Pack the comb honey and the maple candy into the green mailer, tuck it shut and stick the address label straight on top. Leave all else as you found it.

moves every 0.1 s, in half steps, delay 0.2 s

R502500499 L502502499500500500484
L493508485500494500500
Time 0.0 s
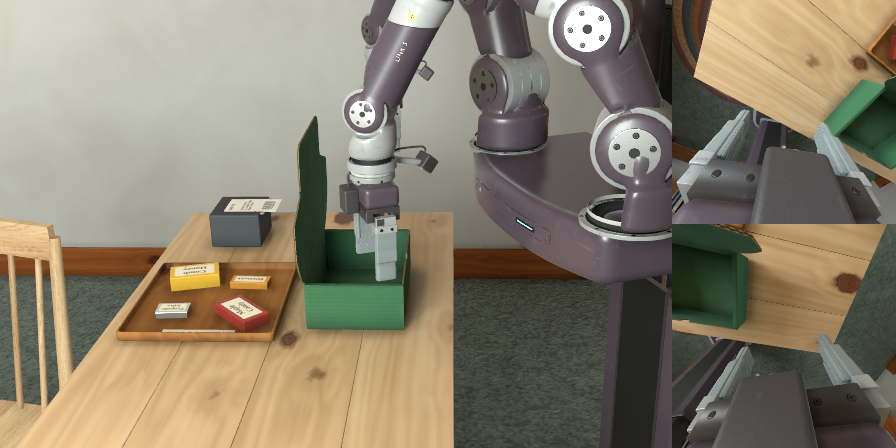C521 R520630688500600500476500597094e544522648 L509635550501600500476500597094e547522536

L479518463500486500500
L462530437500478500500
L451540421500470500500
L446544412500466503500
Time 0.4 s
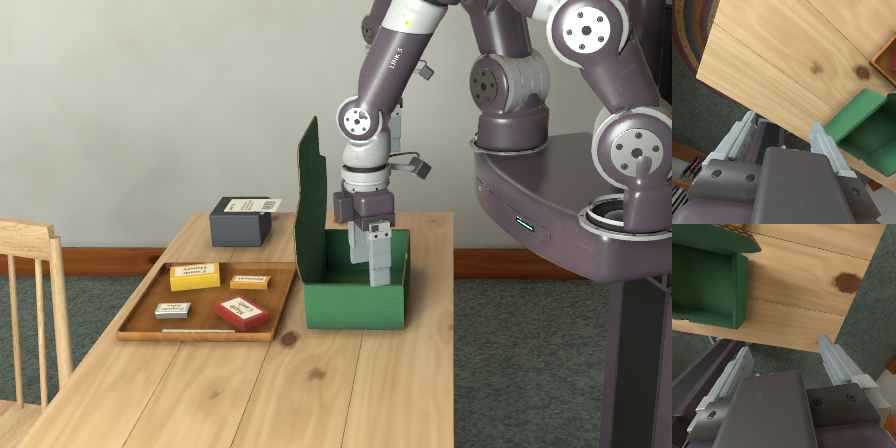C521 R520630688500600500476500597094e544522648 L506637545501600500470500595078e544523534

L445544411500466503500
L445544411498466501500
L445544411498466501500
L445544411498466501500
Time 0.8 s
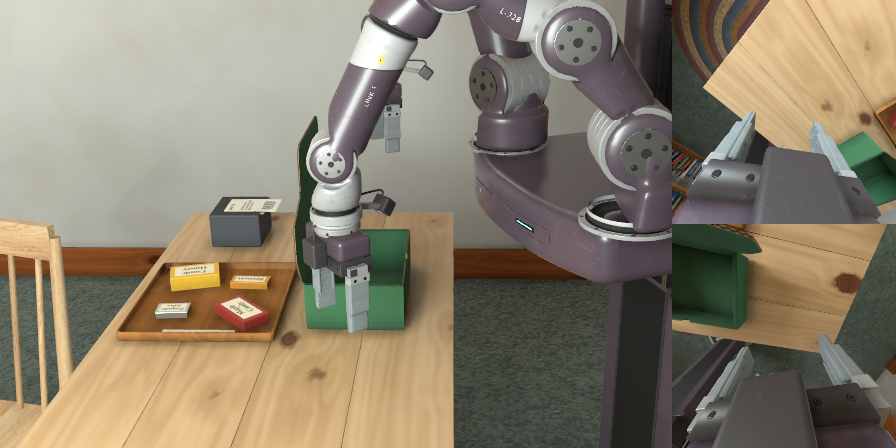C521 R519630688500600500476500597094e544522648 L495646527501600501448500585078e534531525

L445544411498466501500
L443542409498466504500
L445542411498466504500
L445544411498468501500
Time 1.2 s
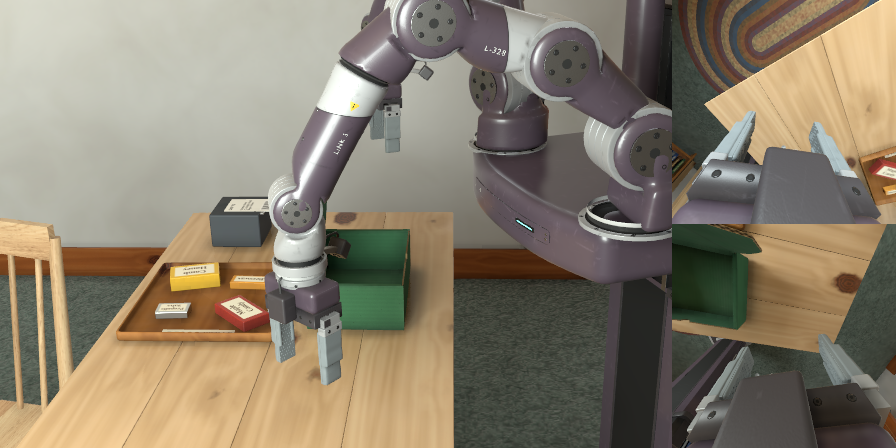C521 R519630688500600500476500597094e544522648 L483655509501600501428500570078e525542513

L445544411498468501500
L451538421497470503500
L461530436497476503500
L476520460500484503500
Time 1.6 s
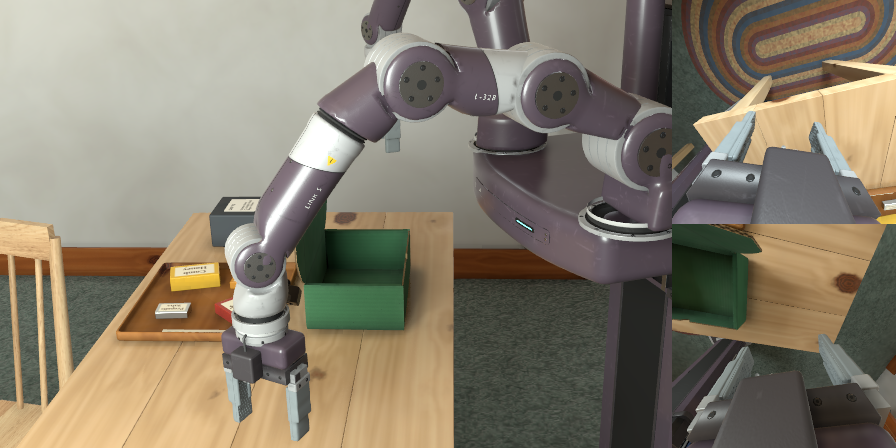C521 R519630688500600500476500597094e544522648 L471664490501600501414501551078e519557502

L490510482
hold
L502500499498500501500
hold
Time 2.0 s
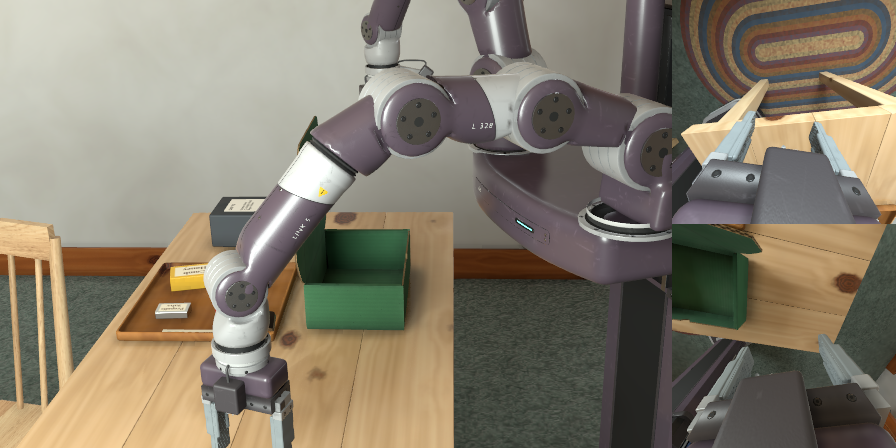C521 R519630687500600500476500597094e544522648 L466668483500600501409500542078e517566497

hold
R503496497 L502496499
R503482497e502480496 L502482499e500478500
R502466499e500462497 L502464499e500460500
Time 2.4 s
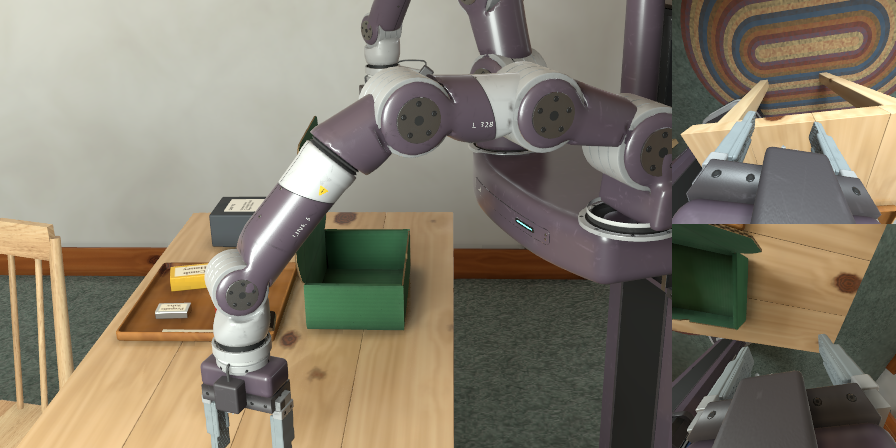C521 R519630688500600500476500597094e544522648 L467667483500600500409500542078e517566497

R503454500e500452497 L502452499e500450500
R504450499e503450495 L503452500e501450502
R503452497e503452495 L502454499e501452502
R502464499e498458501 L502464499e500460500
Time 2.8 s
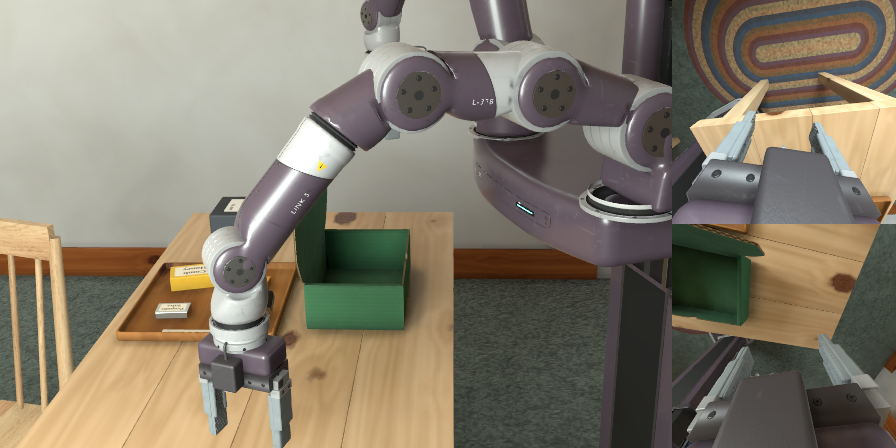C521 R519622688500600500476500597094e545515648 L466659483500600500409500542078e517559497

R502480499e497470505 L502482499e497474500
hold
hold
hold
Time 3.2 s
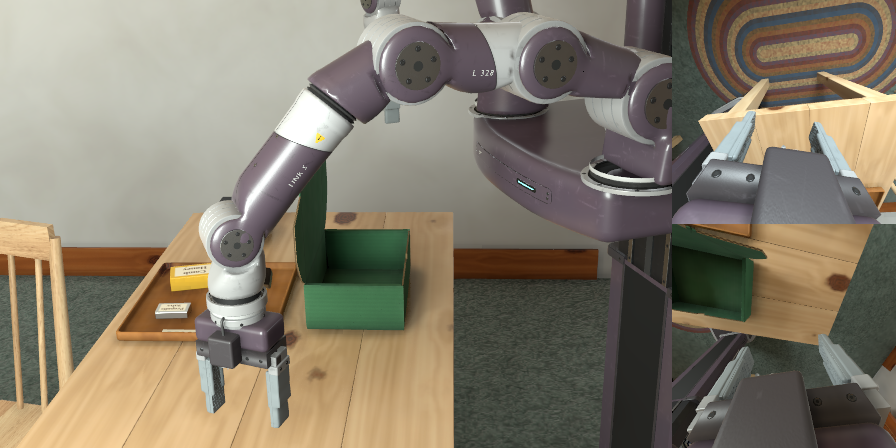C521 R519615688500600500476500597094e544507648 L466653483500600500409500542078e517551497

hold
L504500499
B501500497
B502499490
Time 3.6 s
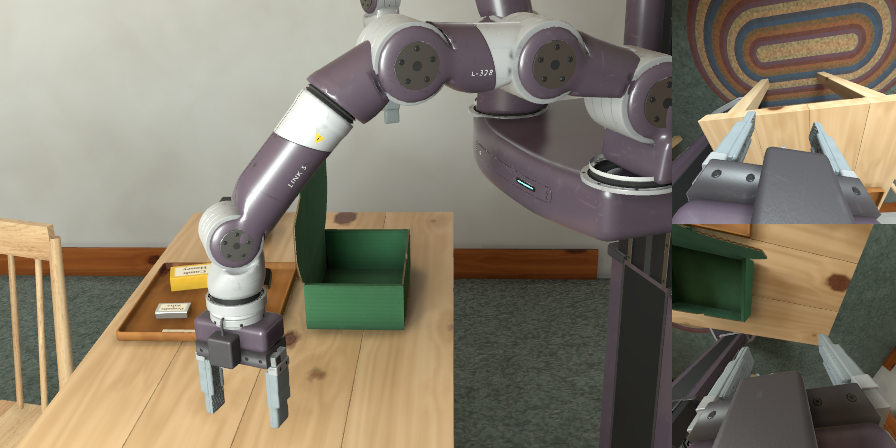C521 R519615687500600500476500597094e544507648 L466653483500600500409500542078e517551497

R502502499 B505498480
B508497470
B510496461
B512494452
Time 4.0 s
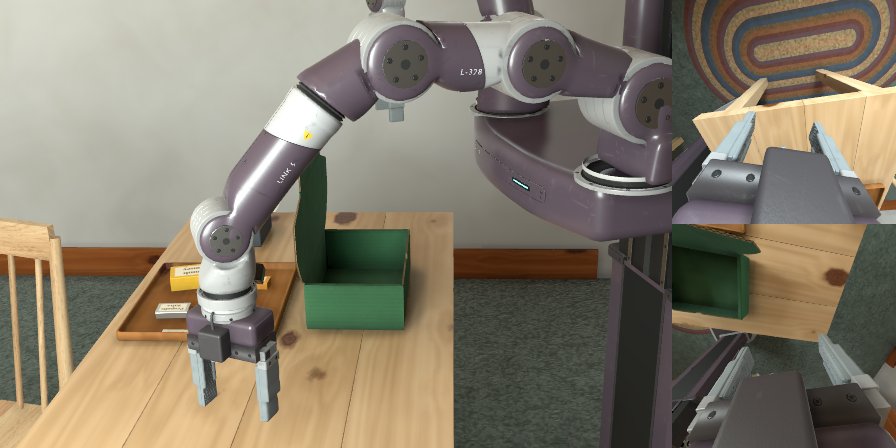C521 R523615690500600500480500598094e546507650 L462653488500600500411500546078e514551500

B514493444
B515493437
B516493431
B518492425
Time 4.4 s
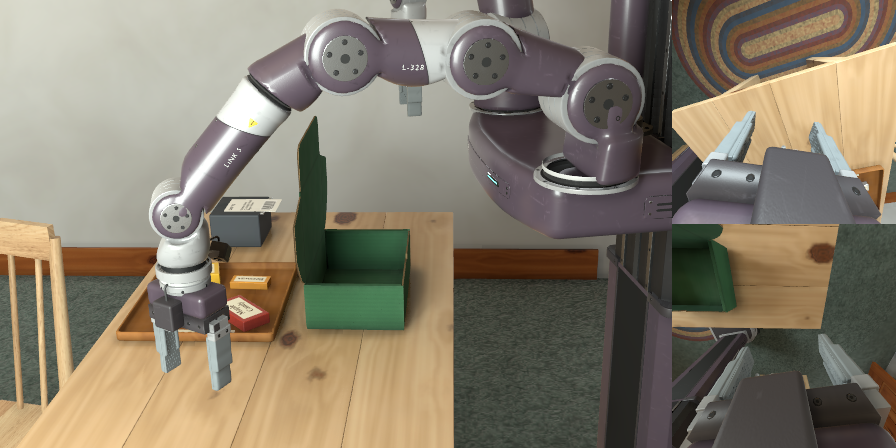C521 R536615701500600500495500600094e552507657 L445653510500600500419500559078e500551513

B519491422
B520490419
B520490418
B520490418
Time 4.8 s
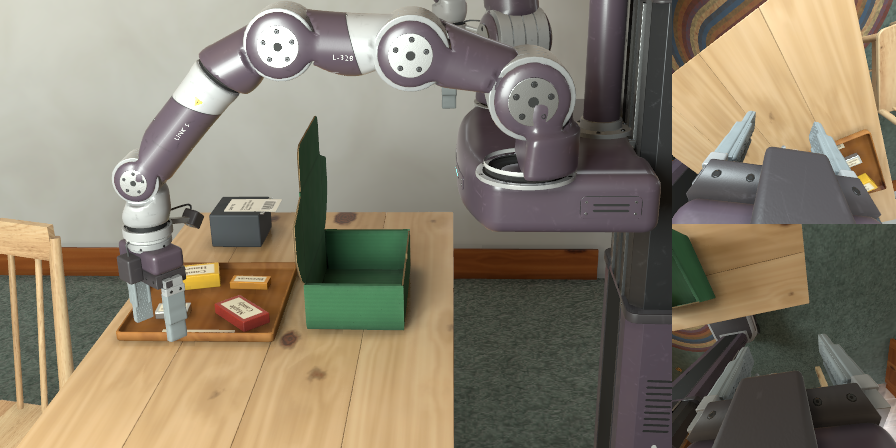C521 R558615712500600500517500599094e564507666 L428653547500600500434500575078e482551536

B520491420
B519491422
B518492426
B517492431
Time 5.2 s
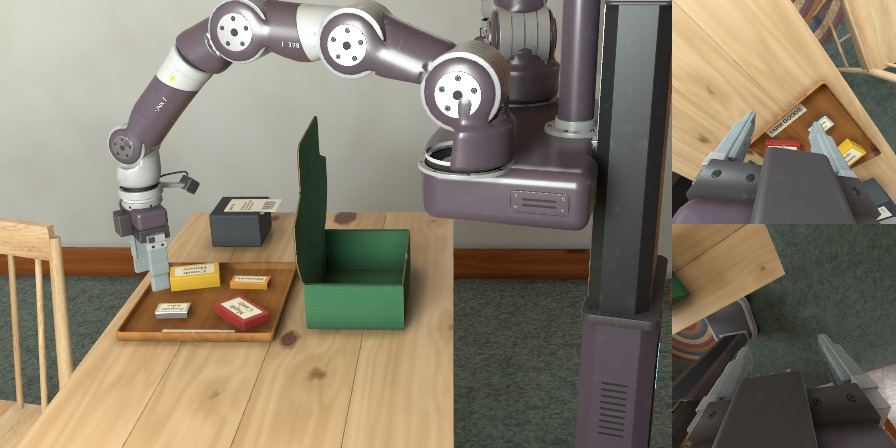C521 R585615719500600500540500592094e579507672 L418653590500600500454500589078e468550566

B515493437
B514493444
B512495452
B510496461
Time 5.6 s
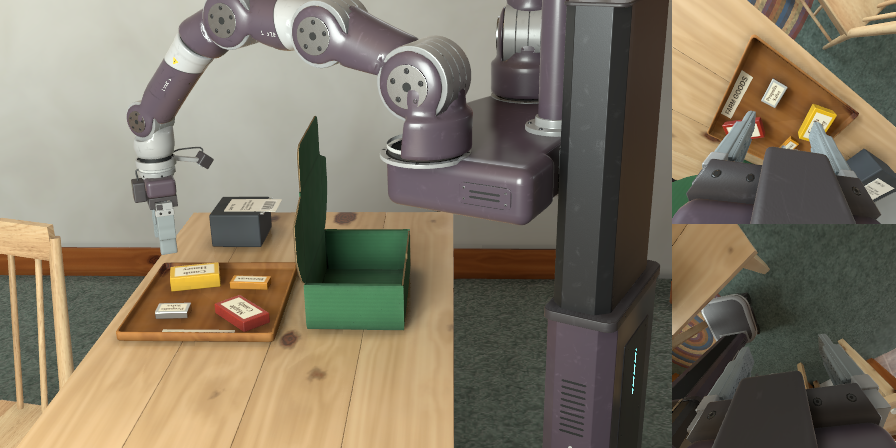C521 R607615720500600500558500582094e593507675 L418653626500600500473500596078e462550594

B507497470
B505498480
B502499490
hold
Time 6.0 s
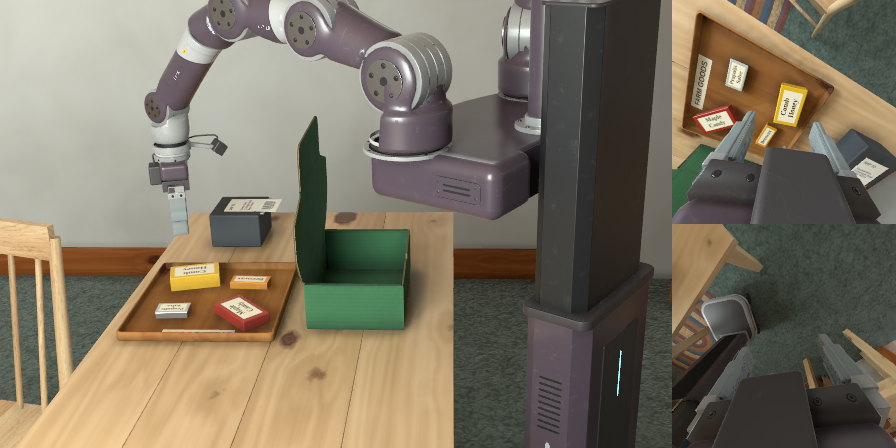C521 R619615718500600500566500575094e601507675 L421653646500600500483500599078e461550611

hold
hold
hold
hold
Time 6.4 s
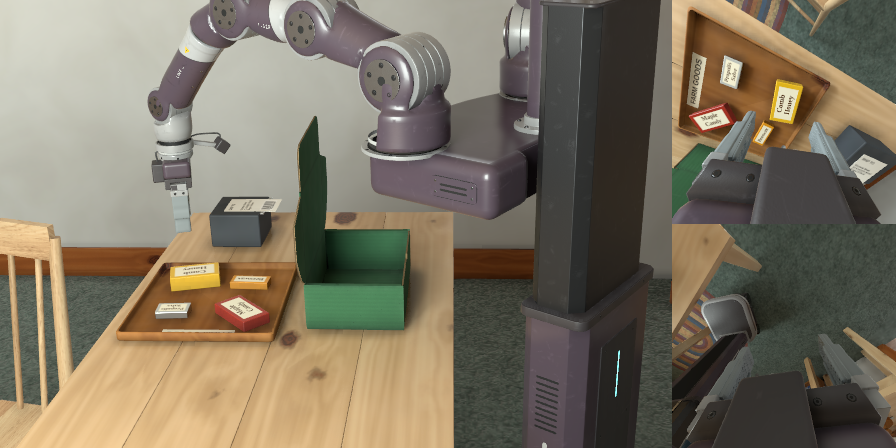C521 R621615718500600500567500574094e602507675 L422653647500600500484500599078e462550614

L502524499
L502546499
L499556498
L499550498
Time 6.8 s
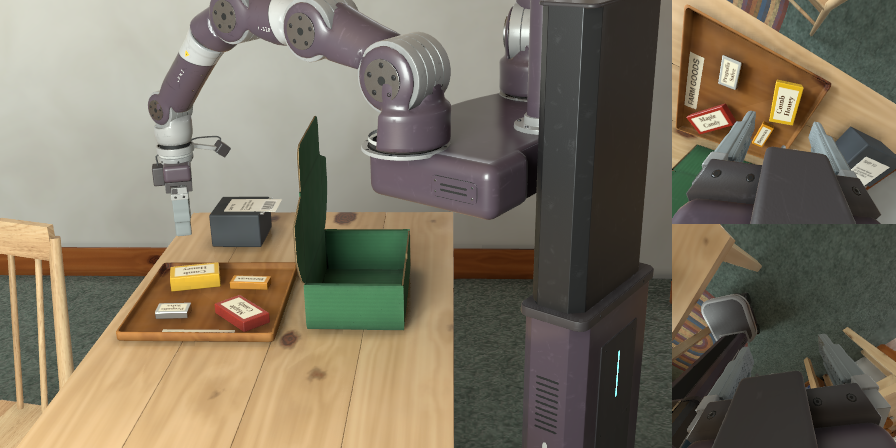C521 R621615718500600500567500574094e602507675 L422656647500600500484500599078e461552614

L500530500
L502510499
hold
hold
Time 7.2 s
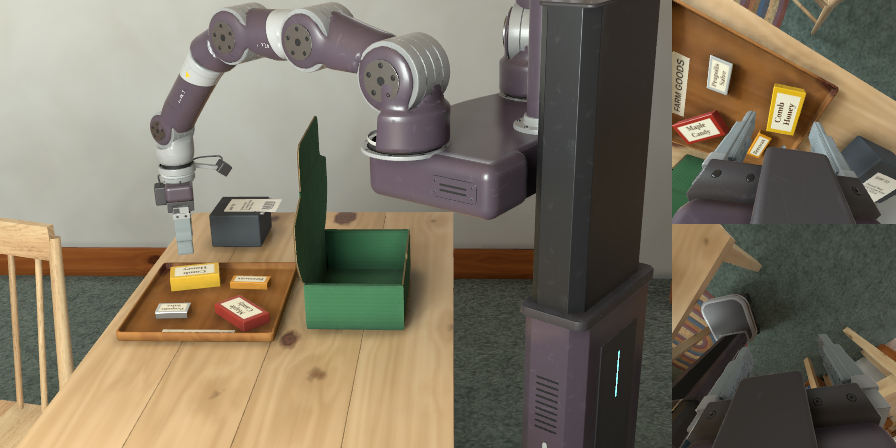C521 R620615718500600500567500574094e602507675 L422664648500600500484500599078e460560615

hold
L499502498
L501516502500502500500
L508540503
L510560505500504500500
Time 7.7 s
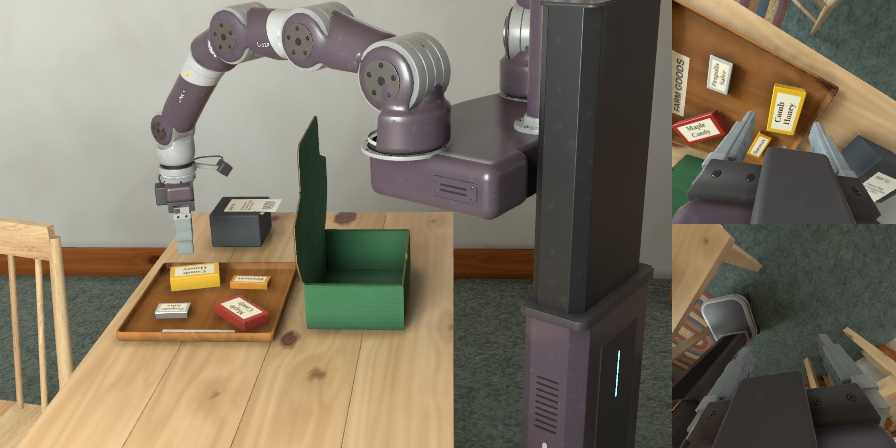C521 R621615718500600500567500574094e602507675 L422664648500600500484500599078e460560615

L507568502
L503566500
L502560499
L502542499
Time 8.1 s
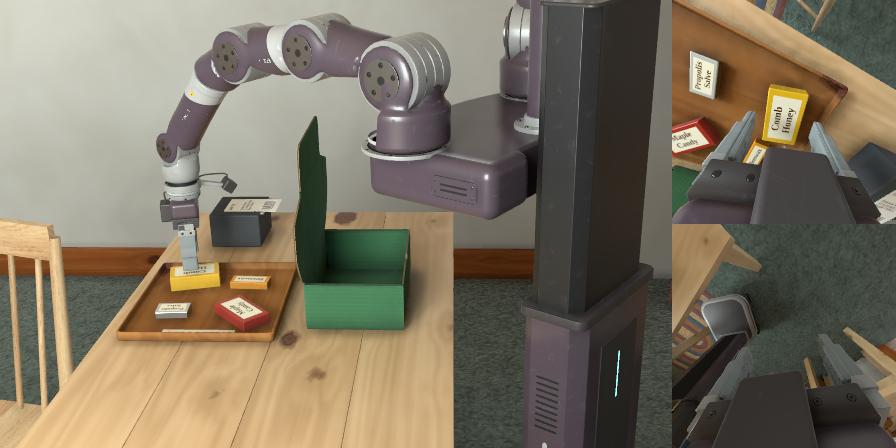C521 R621615718500600500567500574094e602507675 L423675649500600500486500599078e461570616

L500520497
hold
L500502497
L500500500500500500496
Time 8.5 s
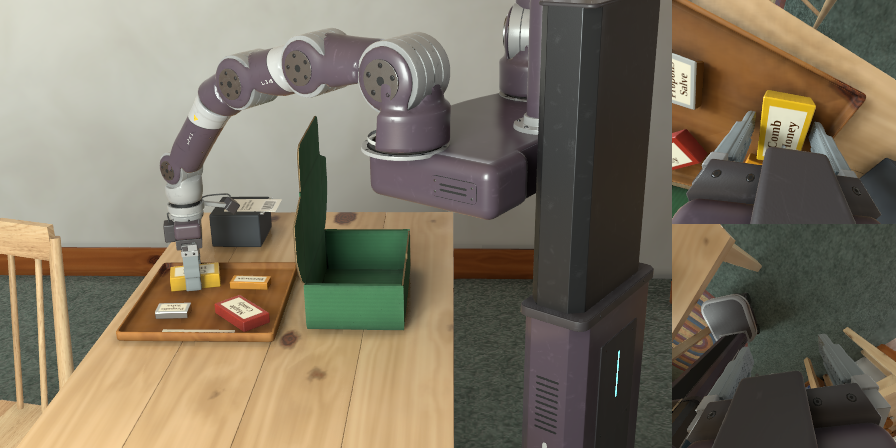C521 R620615718500600500567500574094e602507675 L423683649500600500486500599078e461579616

hold
L500502497
L500502497500500500496
hold
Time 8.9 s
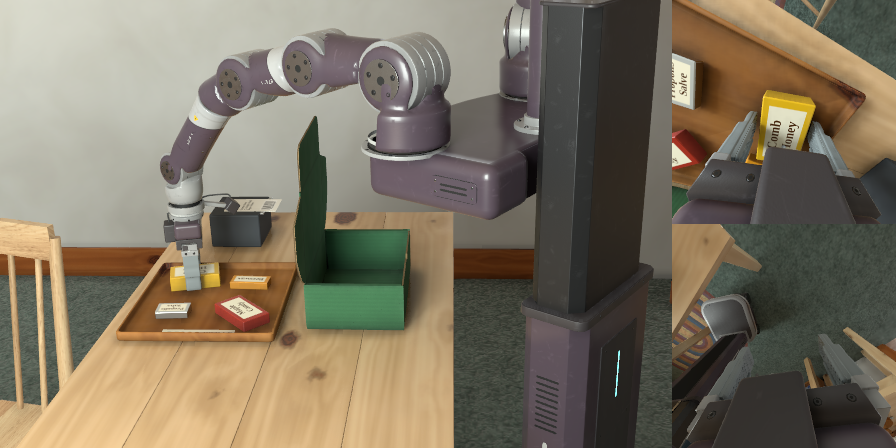C521 R621615718500600500567500574094e602507675 L423683649500600500486500599074e461579616

L500502497500500500496
L500502497
L500502497501500502496
hold
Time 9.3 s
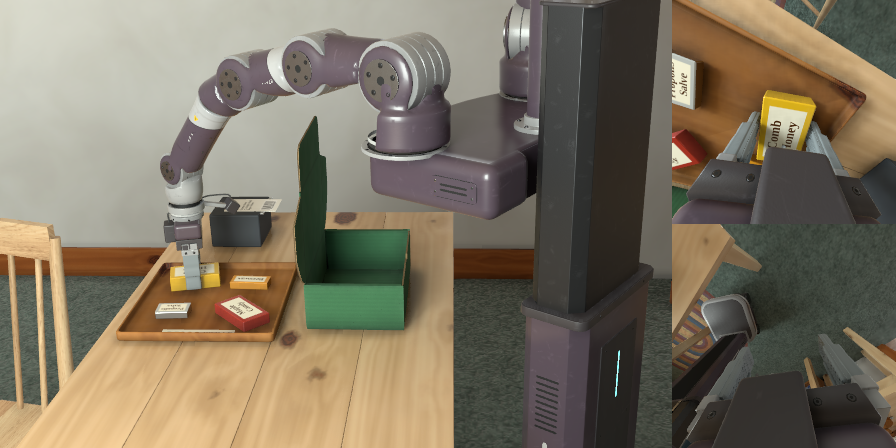C521 R621615718500600500567500574094e602507675 L423683649500600499486501599066e461579616

L500500497500500500496
L499500498
L499500498500500500496
hold
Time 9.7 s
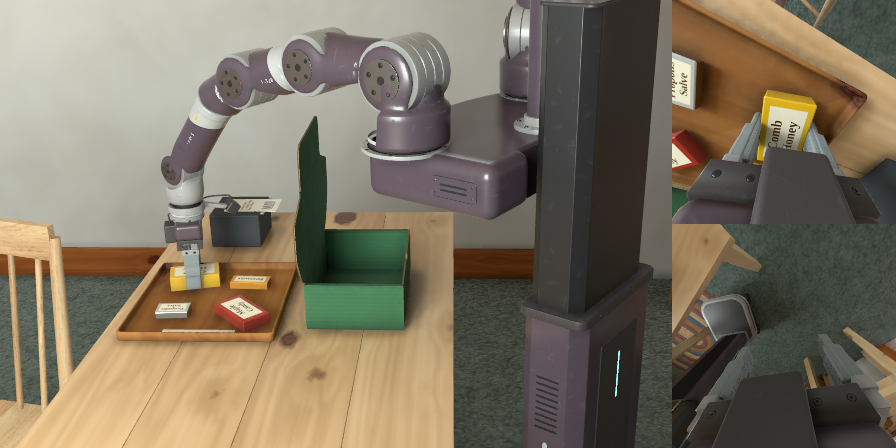C521 R621615718500600500567500574094e602507675 L424684649500600500486500599058e461579616

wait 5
L500502497
hold
hold
L500472497502500499500
L503440497
L513412497502490499500
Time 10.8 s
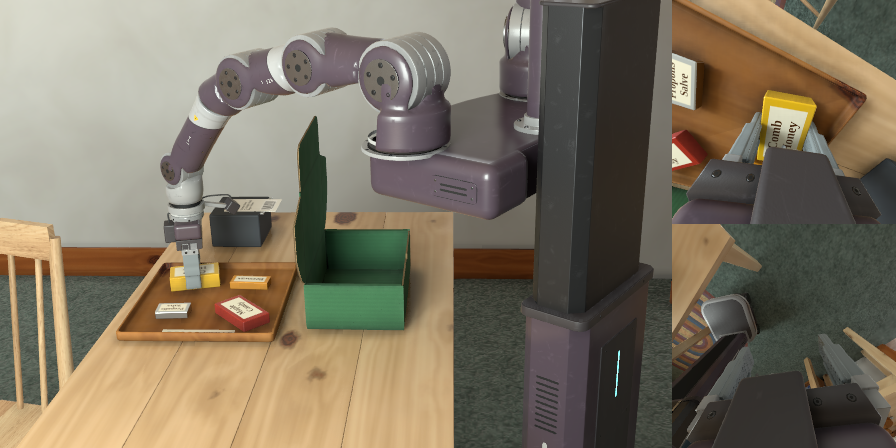C521 R621615718500600500567500574094e602507675 L423683649500600500486500599058e461579616

L530400495500480500500
L543394495500474500500
L552396493499468498500
L554398493500466497500
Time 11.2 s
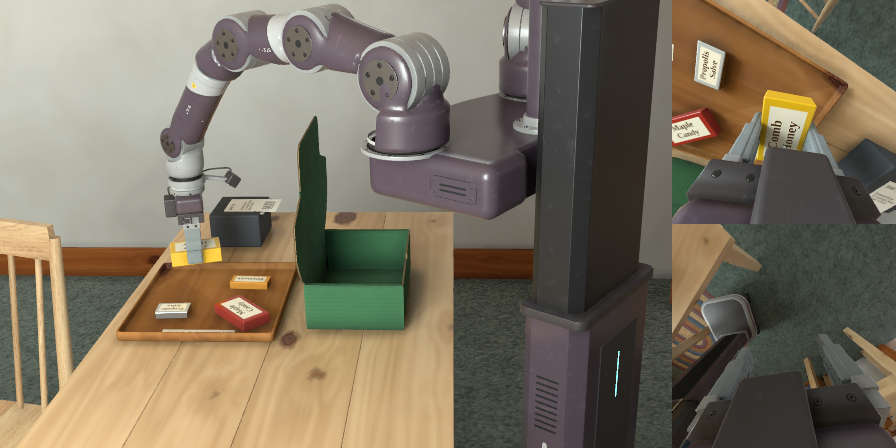C521 R620615718500600500567500574094e602507675 L426667648499600501480499598058e462560616

L556398492500466497500
L556400492500466497500
L556400492499464498500
L555400490499464498500
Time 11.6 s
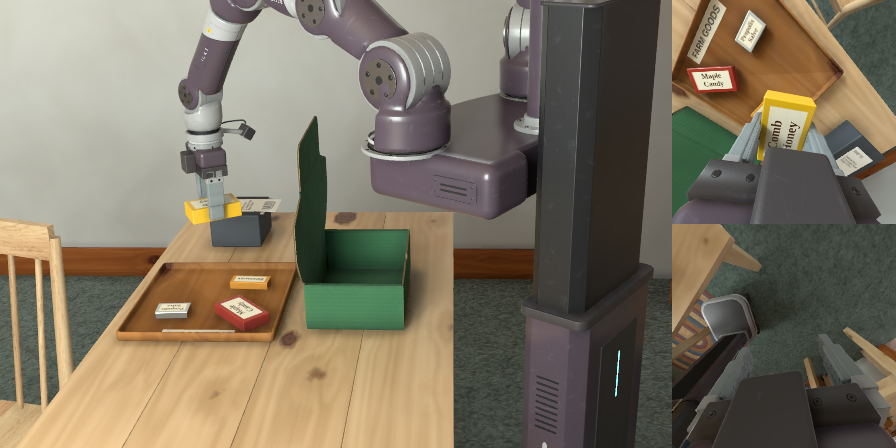C521 R621615718500600500567500574094e602507675 L437645647499600501457499590058e470537614

L553398491499466498500
L556400492500466497500
L559402492500464497500
L567408490500462497500
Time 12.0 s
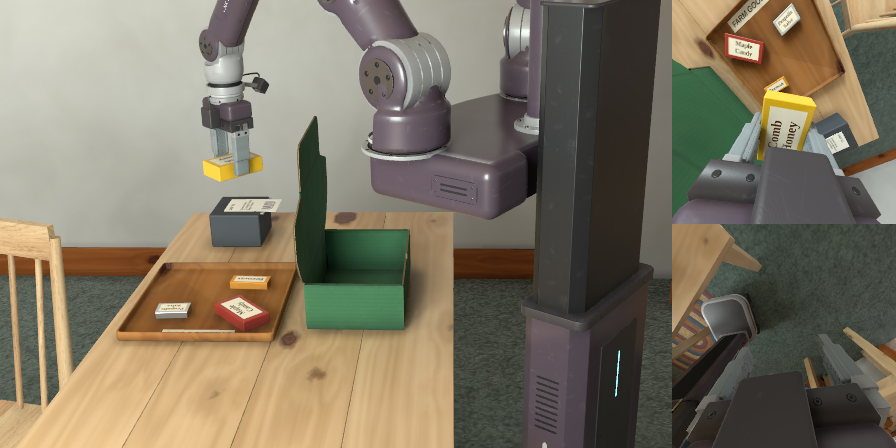C521 R621615718500600500567500574094e602507675 L449624646499600500436499577058e481518609

L577418489499462498500
L590438489499462498500
L602456490502460499500
L610474487502462499500
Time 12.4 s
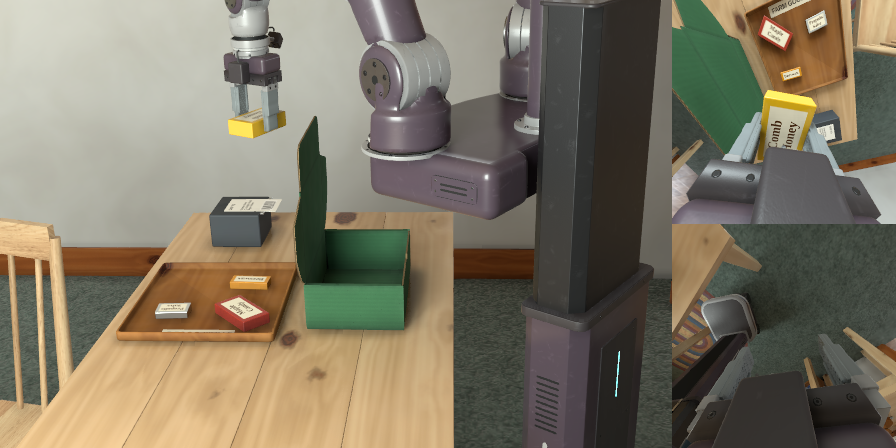C521 R620615718500600500567500574094e602507675 L463605645500600500418500557058e495505601

L613490488500464497500
L612510486500466497500
L607528487500468497500
L589558490500472497500
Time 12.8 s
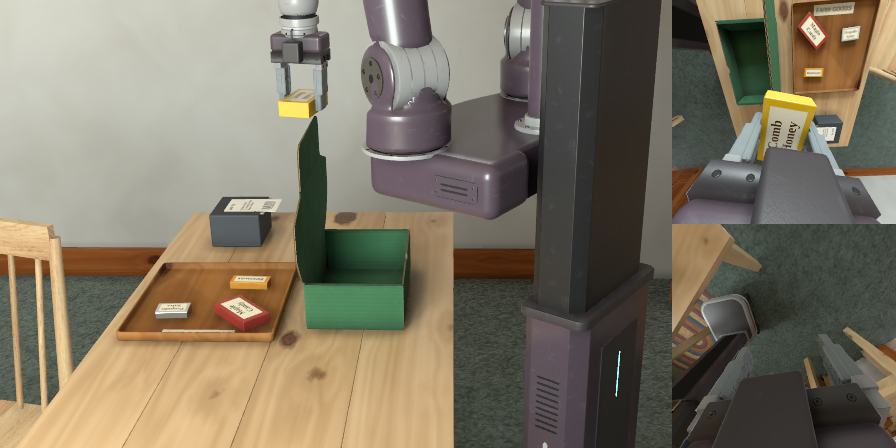C521 R621615718500600500567500574094e602507675 L485599643499600501405499532058e508498594

L564584492500480497500
L537602494500488497500
L517612499
L504616499
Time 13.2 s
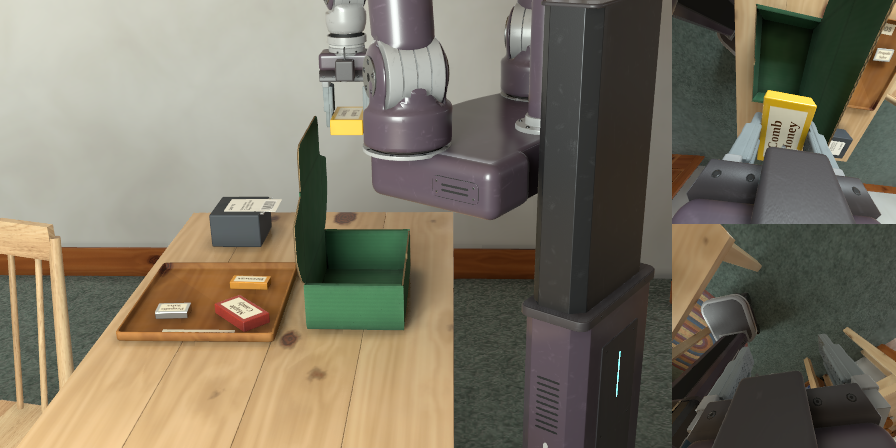C521 R621615718500600500567500574094e602507675 L504610641500600500401500513058e514500598

L502616499e485566578
L502614499e486574575
L500610497e489580567
L500594497e492572552
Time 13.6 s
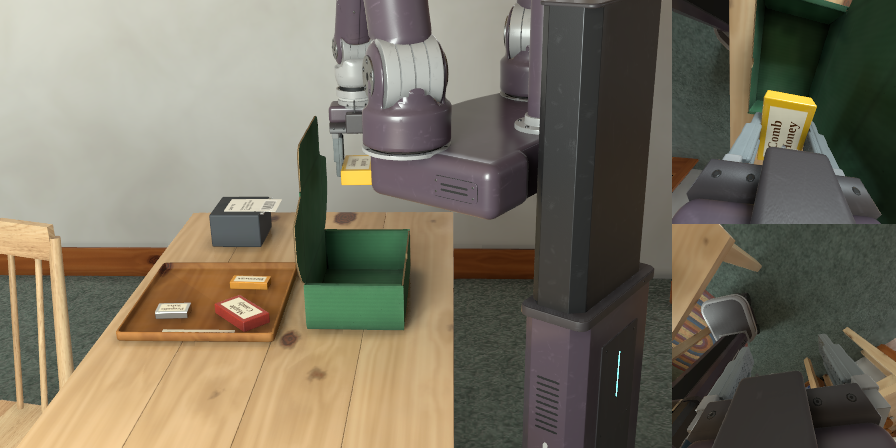C521 R621615718500600500567500574094e602506675 L506633641501600499401501511058e511513615

L500572497
L500540497
hold
L500502497
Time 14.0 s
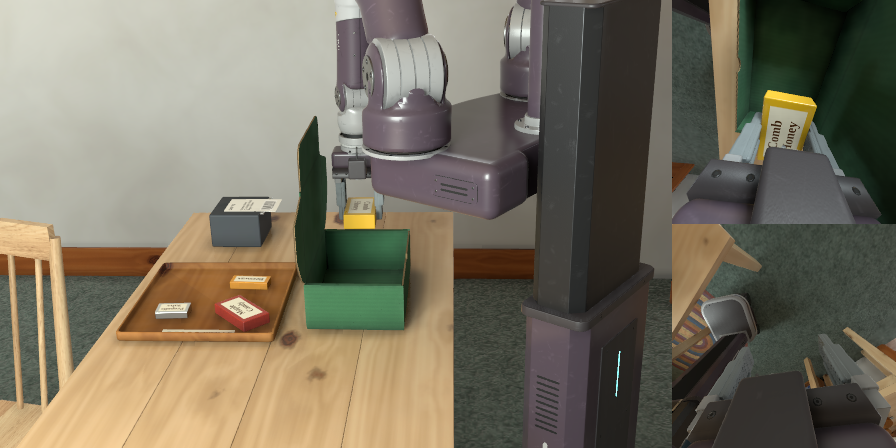C521 R621615718500600500567500574094e602507675 L506653641500600499401500511058e508529627

hold
hold
hold
L502522496
L505546493
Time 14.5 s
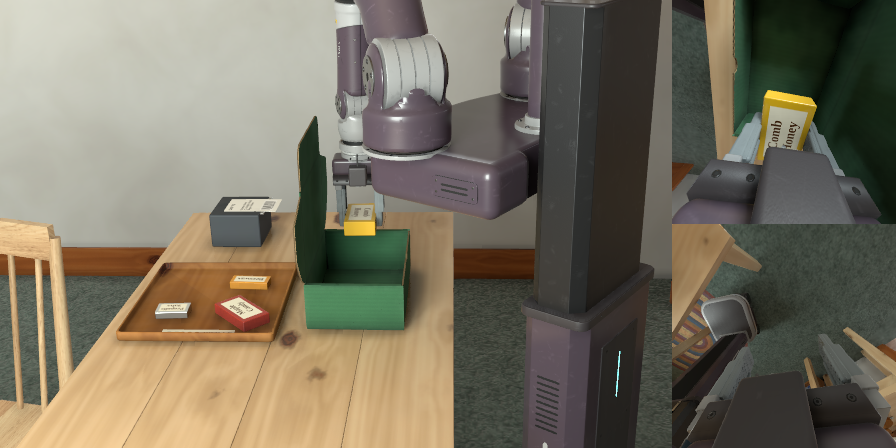C521 R621615718500600500567500574094e602507675 L506655641500600500401500511058e508530628

L505566493
Re499496498 L502576493e502568506
Re500496500 L500578494e502572496
Re500496500 L500572494e502568496
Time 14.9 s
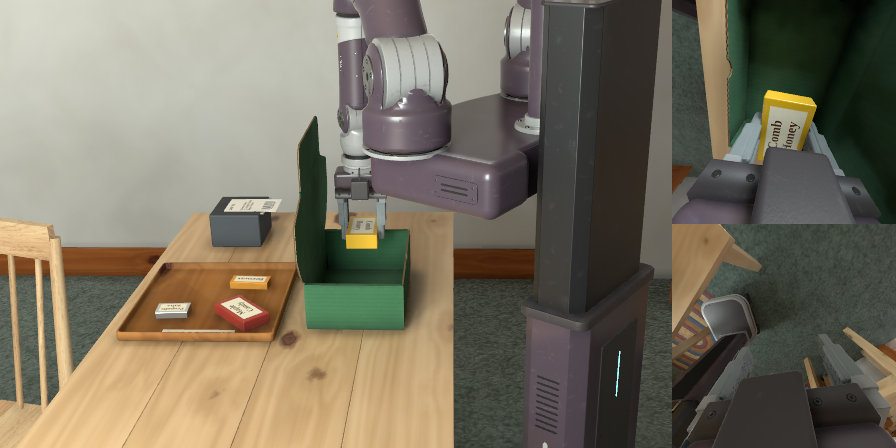C521 R621615718500600500567500574094e602507675 L507663641500600500401500511058e508538631

Re500494500 L500556497e502550499
Re501496502 L500542497e502536499
Re500496500 L500532500e502526499
L500526497500500500515
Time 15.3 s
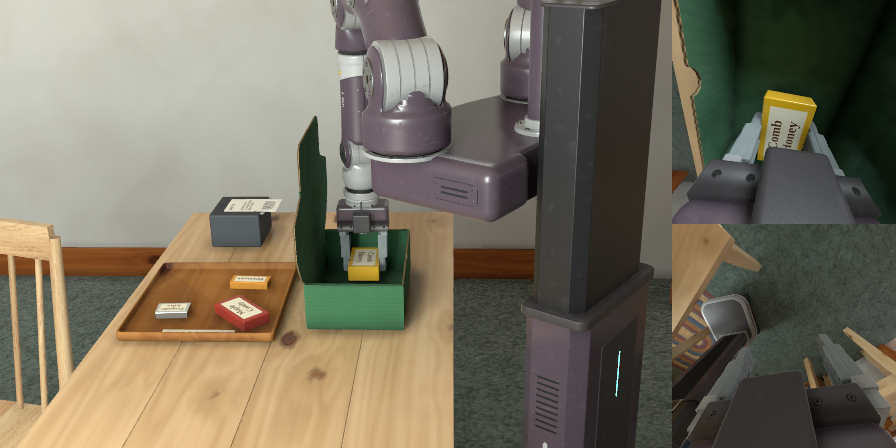C521 R620615718500600500567500574094e602506676 L507678640500600499401500511058e508553631

L500516497
hold
hold
hold
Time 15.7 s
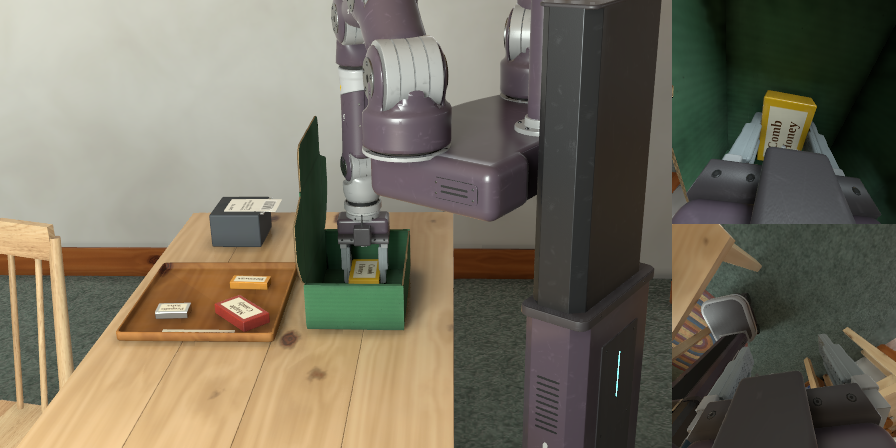C521 R621615718500600500567500574094e602506676 L507684640500600499401500511058e508558632

hold
hold
hold
L500472497
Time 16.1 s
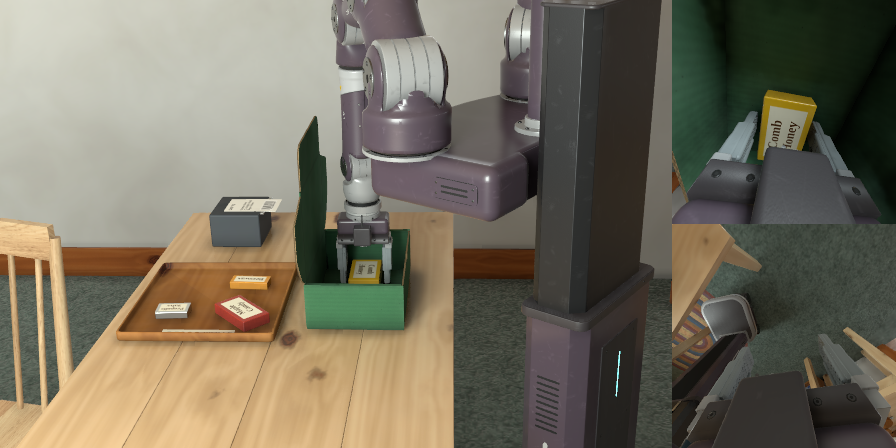C521 R621615718500600500567500574094e602506676 L507684640500600500401500511073e508558632

L500442497
Re499500498 L500416497503500500500e502410496
Re499502498 L500402497503500500503e500396500
L500404497
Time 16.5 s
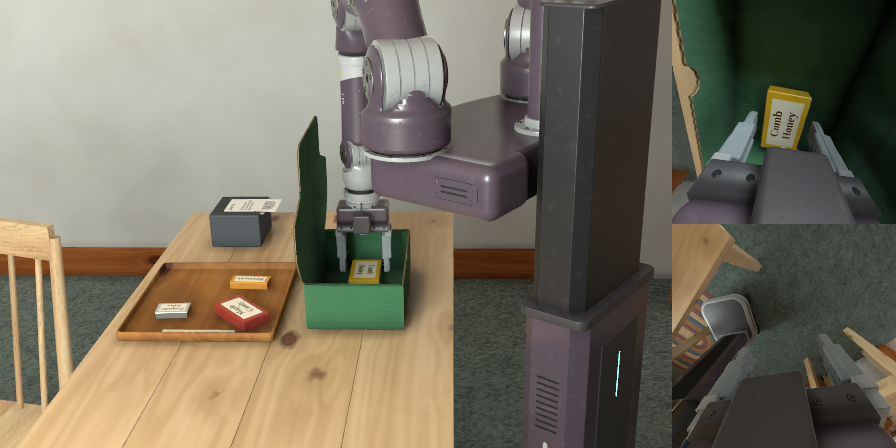C521 R621615718500600500567500574094e602506676 L507676640500600500401500511073e508552631

L499416498
L499426498
L500436497
L500446497
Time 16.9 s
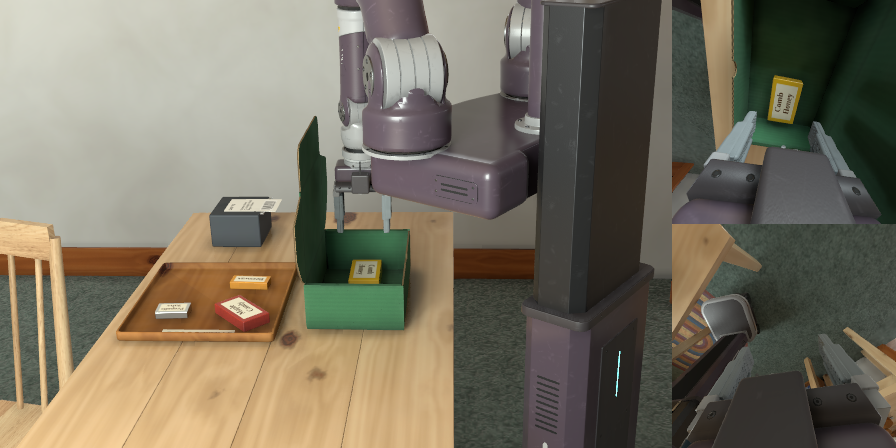C521 R621615718500600500567500574094e602506676 L507656640500600502401500511076e509533628

L499450496
L499448496
L500428497
L499406498
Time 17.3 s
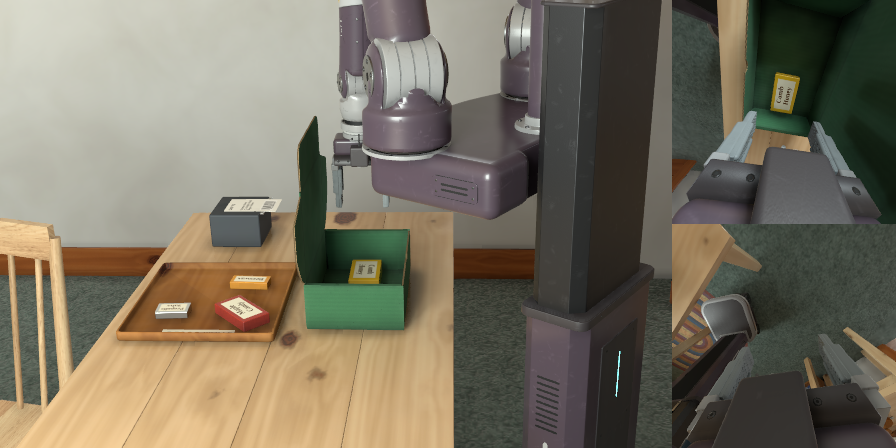C521 R621615718500600500567500574094e602506676 L507644640500600501401500511076e510521621

L499394496
L499392496
L492392494497498500500
L480396488497496500500
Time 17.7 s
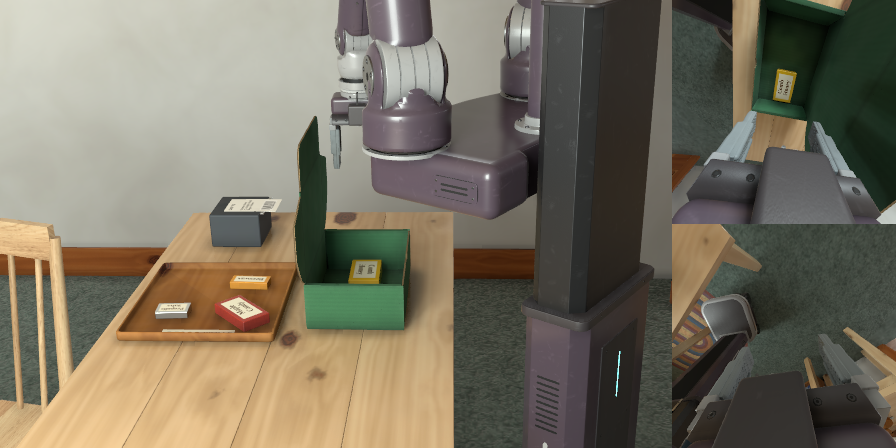C521 R621615718500600500567500574094e602506676 L507623640500600502401500511076e513507608

L455412478498492501500
L432432466498486501500
L413460456499482498500
L402482453499480498500
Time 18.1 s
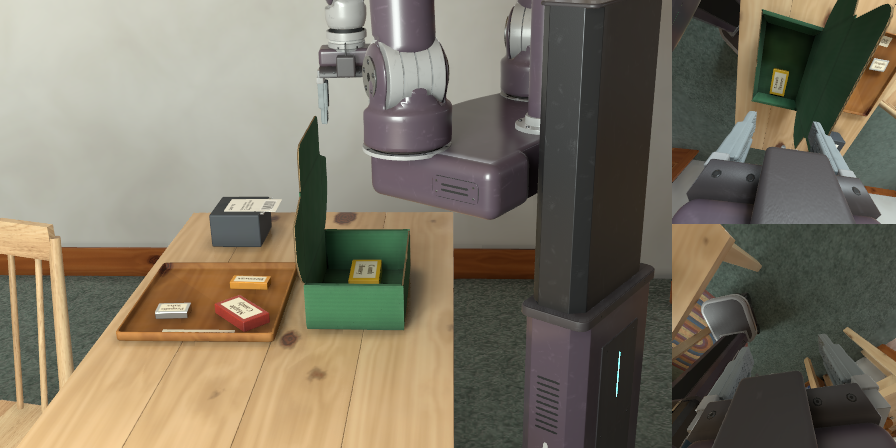C521 R621615718500600500567500574094e602506676 L501603637500600501400499507076e514497591

L396498452498480501500
L397506451497478503500
L399518450498476501500
L403534451498476501500
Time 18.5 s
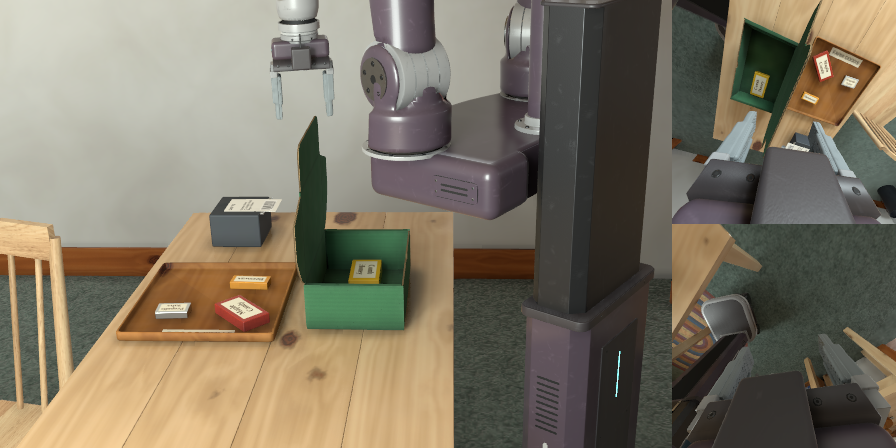C521 R621615718500600500567500574094e602506676 L481599627501600501400501492076e509495584

L417558455498476501500
L433580462500476503500
L453598469500476503500
L469608476500478503500
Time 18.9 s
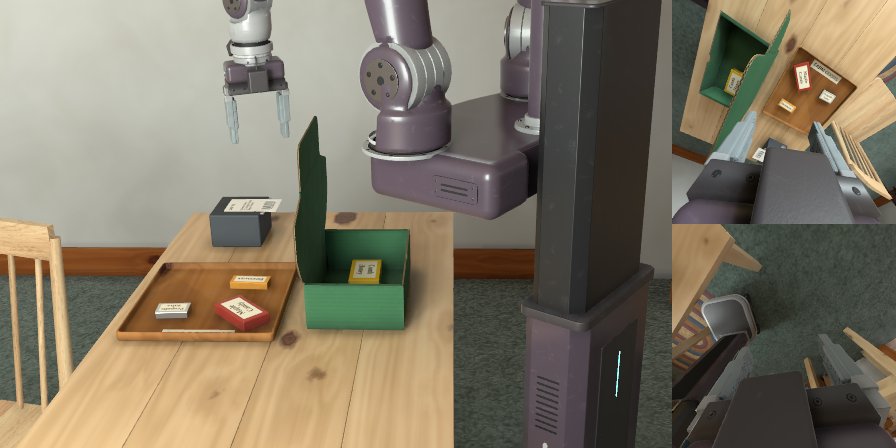C521 R621615718500600500567500574094e602506676 L463607618501600501403502475076e498498586

L479612478500478503500
L482612482500478503500
L482612482501478502500
L483612480501480502500
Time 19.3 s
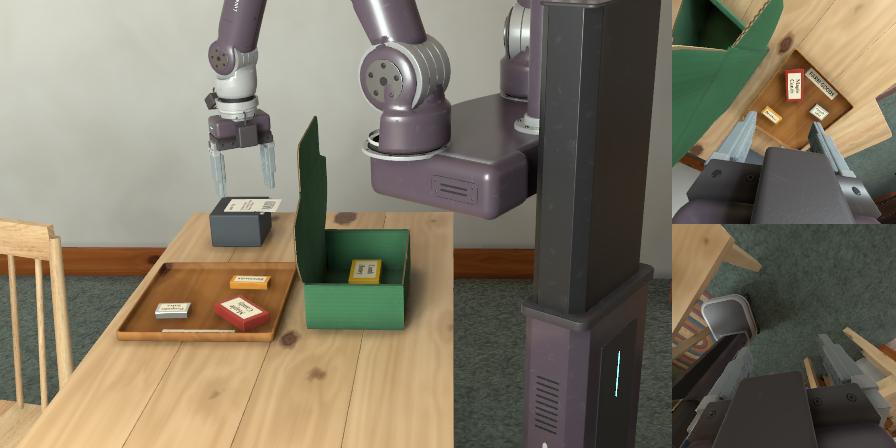C521 R621615718500600500567500574094e602506676 L456629613501600500409501459076e483509592

L483612480501480502500
L483610480501480502500
L486594483500482503500
L488574486500486503500
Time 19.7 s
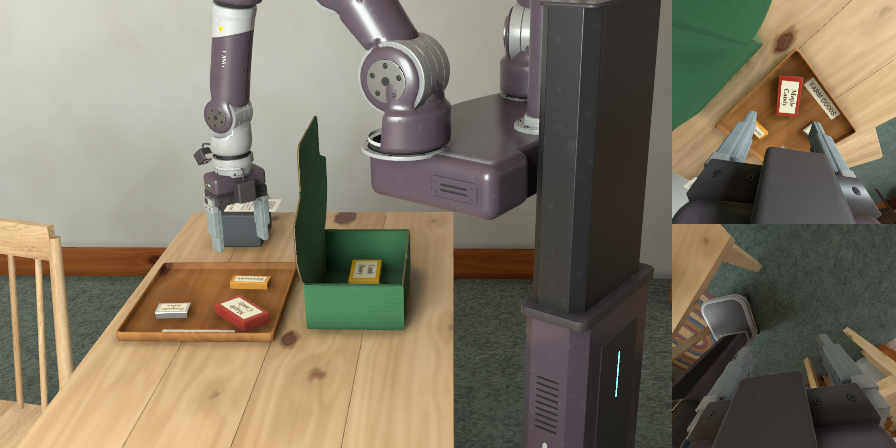C521 R620615718500600500567500574094e602506676 L453652610501600501416501446076e470526598

L495544491501492502500
Le471504512
Le476492512
Le478490514
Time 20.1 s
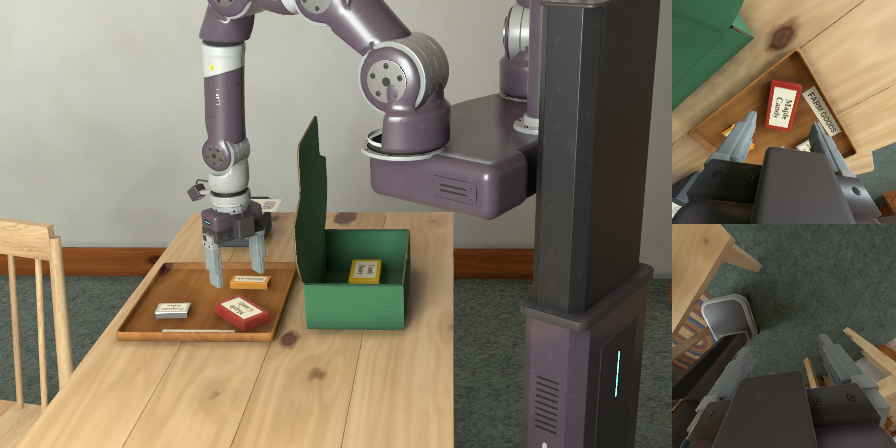C521 R620615718500600500567500574094e602506676 L450664608500600501421501439076e463540599

hold
hold
L500530503
L501556507499502498500
L502570506
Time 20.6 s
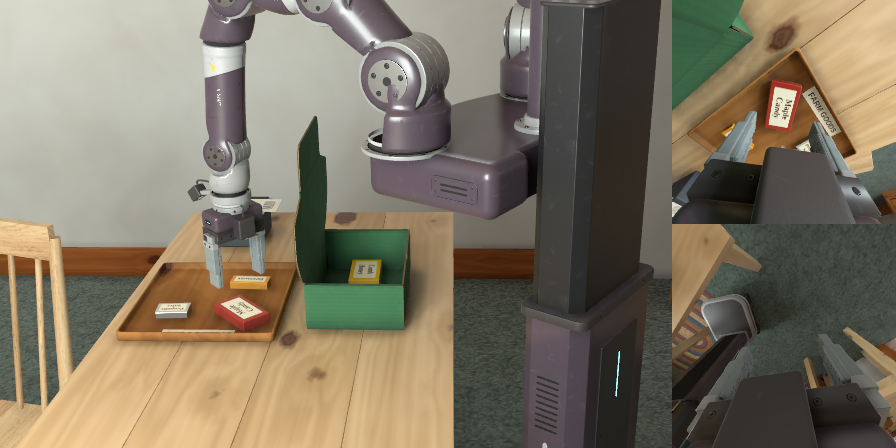C521 R620615718500600500567500574094e602506676 L451664608500600501421500439076e463540599

L500568503
L500562500
L502552499
Re497498500 L502532499e504526499
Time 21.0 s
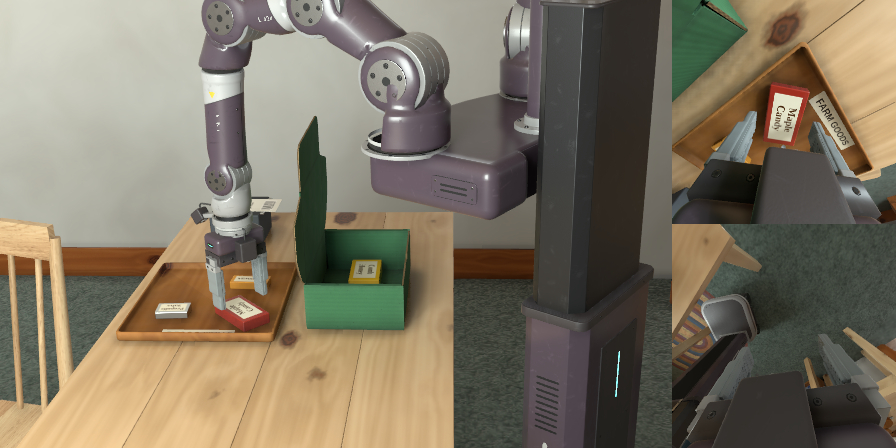C521 R620615718500600500567500574094e602506676 L451677609501600500420501439076e460552602

Le506506498
hold
L500500497501500502496
hold
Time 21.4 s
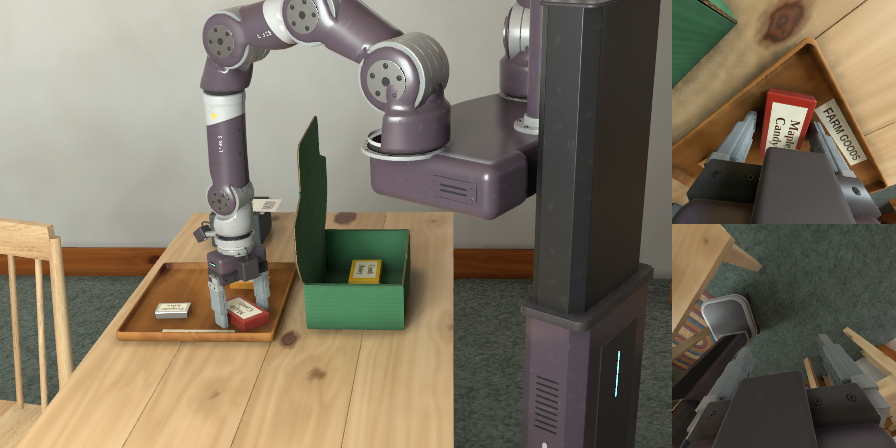C521 R620615718500600500567500574094e602506676 L451684609501600500420501439076e460559603

L500502497500500500496
hold
L500502497500500500496
hold
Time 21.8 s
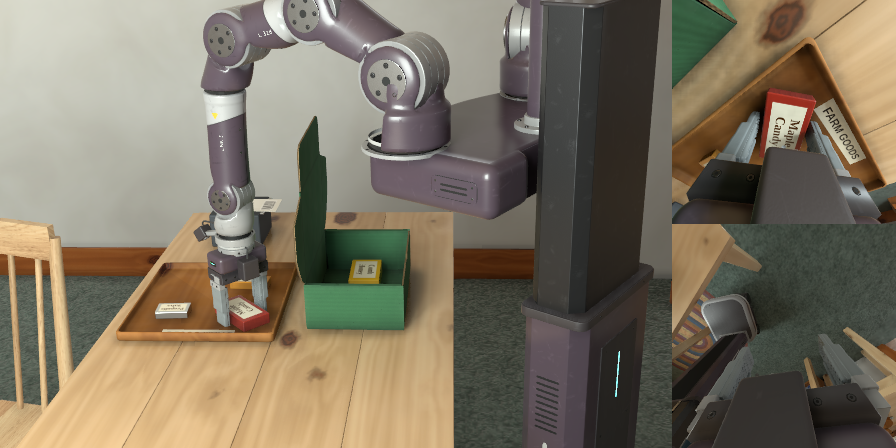C521 R620615718500600500567500574094e602506676 L451684609500600500420500439068e460559602

L500502500500500500496
hold
L500502497500500500496
hold
